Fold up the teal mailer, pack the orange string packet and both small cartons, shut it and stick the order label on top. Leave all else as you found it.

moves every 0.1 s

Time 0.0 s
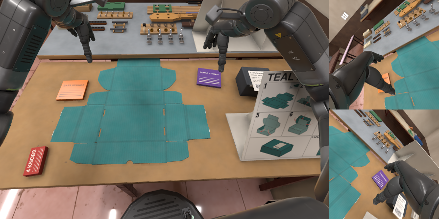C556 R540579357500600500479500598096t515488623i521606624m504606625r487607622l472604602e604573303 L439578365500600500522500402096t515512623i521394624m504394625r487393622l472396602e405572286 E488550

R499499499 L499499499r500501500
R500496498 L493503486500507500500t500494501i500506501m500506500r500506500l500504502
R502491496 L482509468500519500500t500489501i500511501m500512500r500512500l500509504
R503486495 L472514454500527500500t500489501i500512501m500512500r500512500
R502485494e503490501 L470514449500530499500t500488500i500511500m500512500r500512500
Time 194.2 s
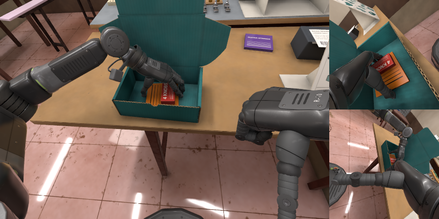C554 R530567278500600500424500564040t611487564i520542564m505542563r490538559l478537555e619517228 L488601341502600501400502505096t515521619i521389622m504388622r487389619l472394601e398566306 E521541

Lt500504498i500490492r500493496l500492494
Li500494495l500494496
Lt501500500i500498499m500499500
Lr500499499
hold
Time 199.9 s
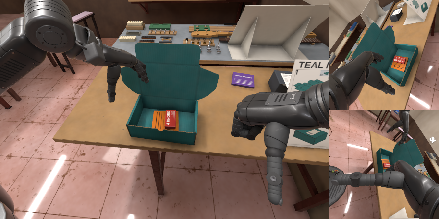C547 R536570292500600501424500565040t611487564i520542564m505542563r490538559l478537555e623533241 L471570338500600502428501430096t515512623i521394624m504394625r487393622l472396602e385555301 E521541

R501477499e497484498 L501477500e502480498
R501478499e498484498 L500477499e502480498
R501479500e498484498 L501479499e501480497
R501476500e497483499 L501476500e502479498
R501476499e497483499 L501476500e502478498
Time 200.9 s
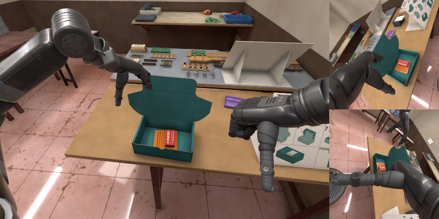C543 R539573301500600501424500565040t611487564i520542564m505542563r490538559l478537555e625542249 L475573348500600501428500430096t515512623i521394624m504394625r487393622l472396602e391560309 E521541

R501481499e498487501 L501480499e501483499
R500480499e498487501 L501480499e501482499
R501481499e498488502 L500481499e502483500
R501482500e498490502 L500482499e502486500
R501484500e498492502 L501484499e502486500
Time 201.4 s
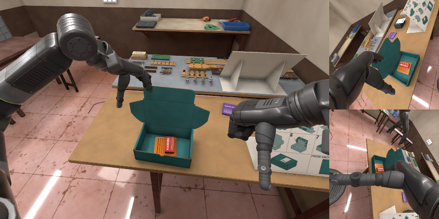C542 R541574304500600501424500565040t611487564i520542564m505542563r490538559l478537555e625547252 L475574350500600501428501430096t515512623i521394624m504394625r487393622l472396602e392563311 E521541

R500487499499500500500e499494502 L501487500e501487499
R500492499e499500503 L501492500e501493499
Re499504502 L500496499e501499500
hold
R500499498
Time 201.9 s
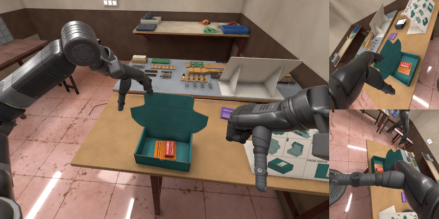C541 R541577304500600500424500565040t611487564i520542564m505542563r490538559l478537555e624552253 L476577351500600501428500430096t515512623i521394624m504394625r487393622l472396602e393566311 E521541

hold
hold
E499500
E490499
E469497
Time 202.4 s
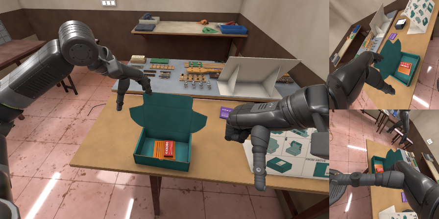C541 R539577305500600500423500564040t611487564i520542564m505542563r490538559l478537555e624552256 L473577351500600501430501429096t515512623i521394624m504394625r487393622l472396602e391566309 E520541

E439494
E408491
E380488
R501499499 E357486
E341485
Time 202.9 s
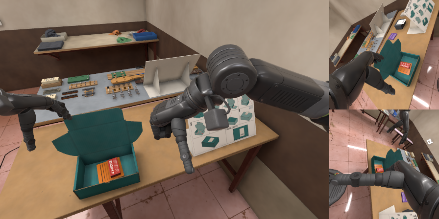C539 R500578315500600500403500522040t611487564i520542564m505542563r490538559l478537555e598553309 L421578325500600501469501405096t515512623i521394624m504394625r487393622l472396602e366567252 E493538

E334484
E335484
E344485
E362487
E387489
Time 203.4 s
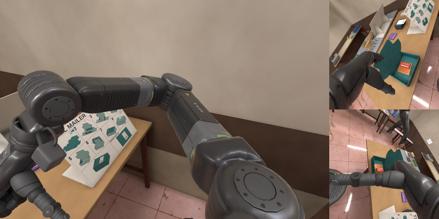C534 R431580282500600500422500437040t611487564i520542564m505542563r490538559l478537555e496555355 L374580226499600500556501417096t515512623i521394624m504394625r487393622l472396602e399569137 E441533

E417492
E451495
hold
hold
hold
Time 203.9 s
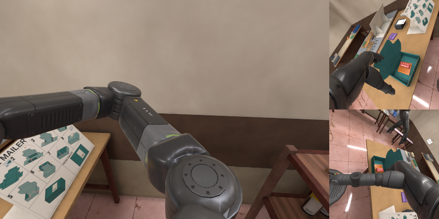C532 R421580265500600500439500421040t611487564i520542564m505542563r490538559l478537555e468556351 L378581197499600500573501432096t515512623i521394624m504394625r487393622l472396602e422570117 E428532

hold
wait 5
B501500499
B504498494
B510496486
B517493476
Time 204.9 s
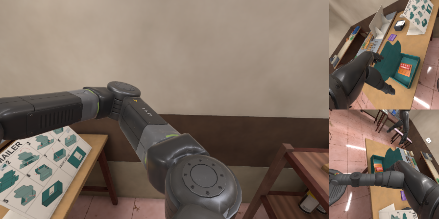C532 R421580265500600501439500421040t611487564i520542564m505542563r490538559l478537555e466556351 L377580197499600500574501432096t515512623i521394624m504394625r487393622l472396602e422570117 E428532

B523491468
B529488459
B535485451
B540482444
B544480437
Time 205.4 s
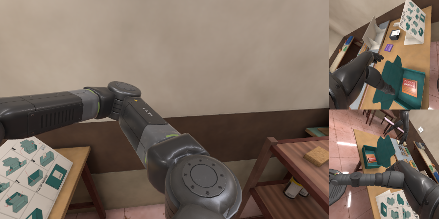C532 R421580265500600500439500421040t611487564i520542564m505542563r490538559l478537555e468556352 L378581198499600500574501432096t515512623i521394624m504394625r487393622l472396602e421570118 E428532

B547478431
B550476426
B554475422
B556474420
B557473417
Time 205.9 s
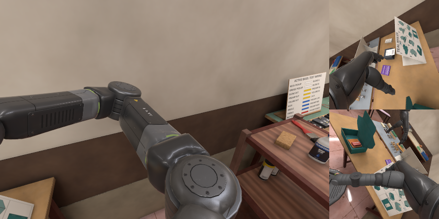C532 R421580265500600500439500421040t611487564i520542564m505542563r490538559l478537555e467556349 L378581198499600500573501432096t515512623i521394624m504394625r487393622l472396602e428570113 E428532

B558472415
B558472415
B558472416
B557473418
B555474421
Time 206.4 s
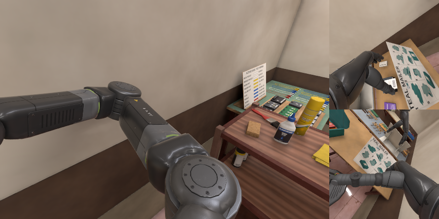C532 R421580265500600500439500421040t611487564i520542564m505542563r490538559l478537555e468556348 L378581197499600500573500432096t515512623i521394624m504394625r487393622l472396602e428570113 E428532

B552476424
B549478429
B544480436
B540482442
B536484449
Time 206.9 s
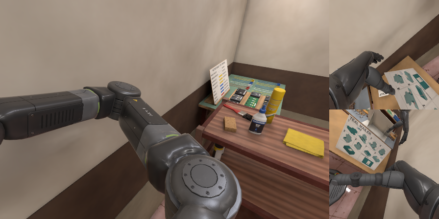C532 R422580264500600500439500421040t611486564i520542564m505542563r490538559l478537555e468556349 L378581197499600500573500432096t515512623i521394624m504394625r487393622l472396602e426569114 E428532

B530487457
B524490465
B518493474
B513495483
B506497492
